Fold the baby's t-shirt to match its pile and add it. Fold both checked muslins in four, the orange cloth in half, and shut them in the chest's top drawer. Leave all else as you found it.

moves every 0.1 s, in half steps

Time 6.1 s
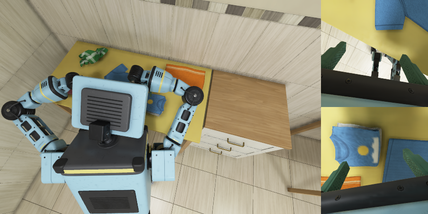C565 R467701365500600500400499498110e540660342 L385709363500600501600500503110e319666324

hold
B501502499
B503506495
B507511490
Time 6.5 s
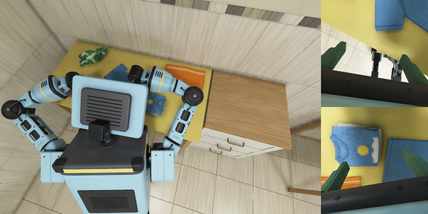C565 R467701366499600500400499499110e539660342 L384708364500600501600500502110e318666325

B511516486
B514521482
B517526478
B519530474
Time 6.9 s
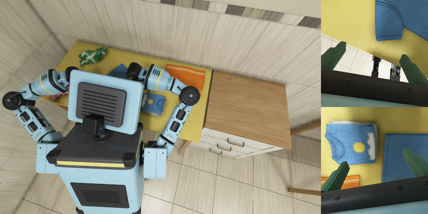C565 R464701370499600500400499504110e535660342 L381708374500600501600500496110e313666338

B520533472
B521534471
B523534470
B523534470
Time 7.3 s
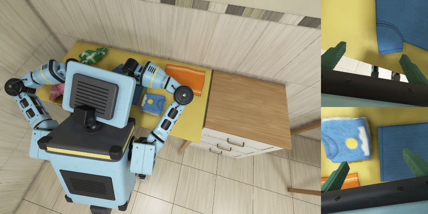C565 R459701378499600500401499514110e528660343 L377709388500600501599500487110e307666358

B522534470
B521532472
B519530475
B517527477
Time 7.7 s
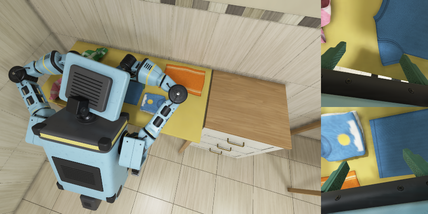C565 R456701385499600500402499522110e521660344 L375709402500600501598500478110e302666379

B514522480
B511518484
B508513489
B505507494
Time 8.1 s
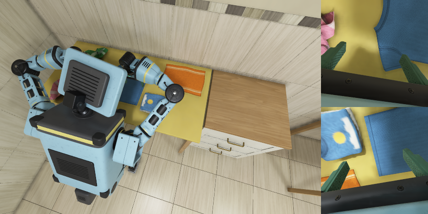C565 R454701388500600500403500526110e517660345 L374709409500600501597500474110e300666390

hold
hold
hold
hold
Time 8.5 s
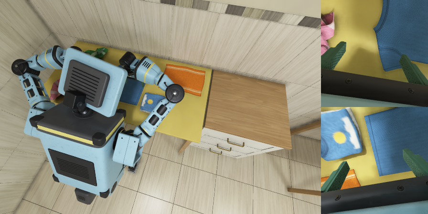C565 R455701388499600500403499526110e517660345 L375709409500600501597500474110e300666391

hold
hold
hold
R499500494500512500495 L505500489500508500494
R495502490500524500489 L507502478500516500489
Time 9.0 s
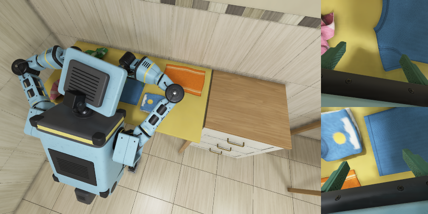C565 R455701388500600500404500530105e517660345 L375709409500600501596500472109e300666391

R495504490500530500500 L510502473500520500500
R495506490500530500495 L510504473500520500494
R495508490500530500500 L509506475500520500500
R495510490500528500495 L511506476500520500495
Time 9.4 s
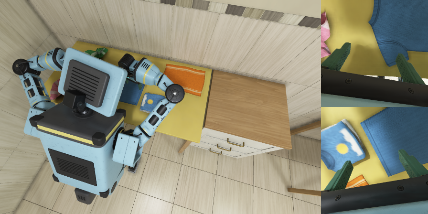C565 R453702386500600500414500550094e517659344 L377710403500600501591500458093e301666392

R496510488500528500500 L511508476500520500500
R496512488500530500494e502492494 L511508476498518499494
R495514490500530500500e502492494 L512510474498518499500
R497516491500528500495e500494496 L511512476500520500495
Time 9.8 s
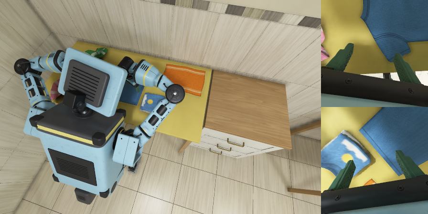C565 R452705383500600500427500569083e518658343 L380711397501600500583500445082e303667393

R497516491500528500500e502498497 L511512476500520500500
R497518491500528500494 L511512476500520500494
R497520491500528500500 L511514476500520500500
R497522491500530500495 L512514477500518500494
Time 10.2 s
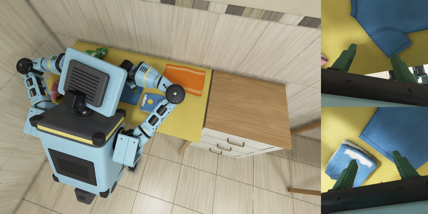C565 R452709381500600500444500583072e518658343 L382714392501600501574500433071e305667394

R497522491500530500500 L514516475499518502500
R497522491500528500495 L512516474499520502495
R497524491500528500500 L511516476498520499500e511500505
R497526491500530500494 L512518477498520499494
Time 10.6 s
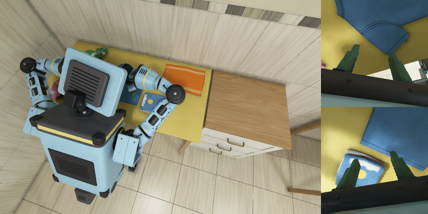C565 R451714379500600500464500593062e519659343 L385718387500600500563500422060e308668396

R497526491500530500500 L512518477500520500500
R497526491502528501495e501500498 L512520477500518500495
R497528491500528500500e501498498 L512520477500518500500
R497528491500528500495 L511520476500520500494
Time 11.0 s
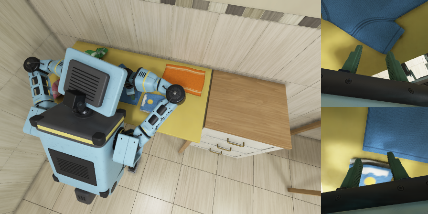C565 R450720377500600500486500599051e519659343 L388722382500600500551500414049e313669398

R498528492500528500500 L512520477500520500500
R498530492500530500493 L514524478498520499495
R499534490500530500500 L514530478498520499500
R497540491502528501493 L512534477500518500494
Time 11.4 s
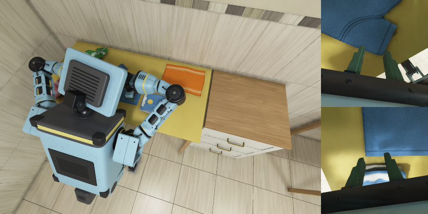C565 R450727375500600500508500600039e519661344 L391728377500600500537500407038e317672400

R498546492500528500500 L514540475500518500500
R498548492500526500500e496512509 L514540478501518498500
R498530496500516500500 L508524488500512500500
L502508497500504500500
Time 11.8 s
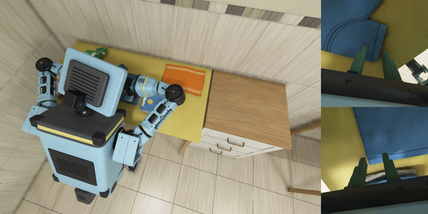C565 R449735373500600500526500597032e519663345 L393735373500600500526500403032e322676403

hold
hold
R503512495 L504512500500498500500
R504524491 L509524501500496500500
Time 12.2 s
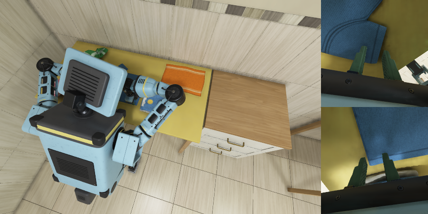C565 R449737373500600500526500597032e519664345 L394737373500600500527500404032e323676403

R503524492 L508524503
R502518497 L503518502e503506502
R501512498 L502512501
R502508501 L500506500
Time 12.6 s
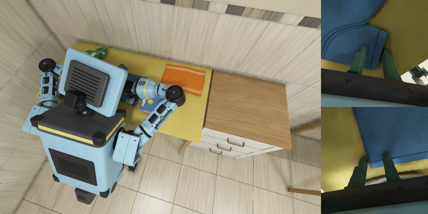C565 R450741372500600500526500597032e520667346 L395741373500600500527500404032e324678403

R502506501 L500506500
R500506500 L500508500
R500506500
hold
hold
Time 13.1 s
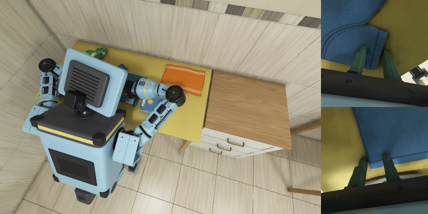C565 R450741372500600500526500597032e520667346 L395741373500600501528501404032e324678404

R502506501499500502495 L499506502498500499495
R502506504499500502490 L500506504498500499490
R501506506 L500506504
R501506506498500499495 L498506506497500501495
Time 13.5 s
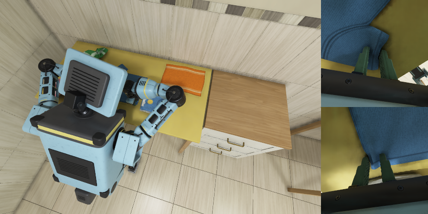C565 R450741373500600501526500597017e520667346 L395741374500600501528501404017e324679403

R503506507 L497506508
R501506506498500499496e498496503 L498506506500500500496
R501506506e502496501 L498506506
R502506504499500502494 L497506505498500499494
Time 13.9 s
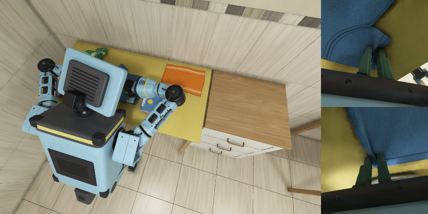C565 R450741374500600500526500597007e519666346 L394741375500600501528501404006e323678403

R503504507499500502494 L497506508497500501494
R503506507 L497506508
hold
hold
hold
